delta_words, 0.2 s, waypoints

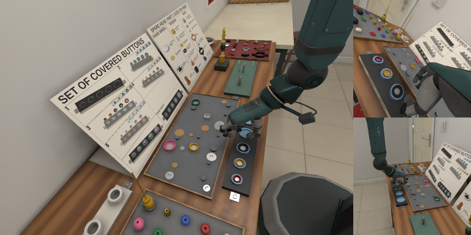R 138 433 352, -7 100 -1, -100 -7 7, 24, tips 17 20 107, 17 74 108, 7 43 74. Camera 474, -8 68 73, 99 12 0

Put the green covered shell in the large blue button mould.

R left 20 up 3 away 40 cw 4 tipright 1 open 1t500499500i500501500m500500500
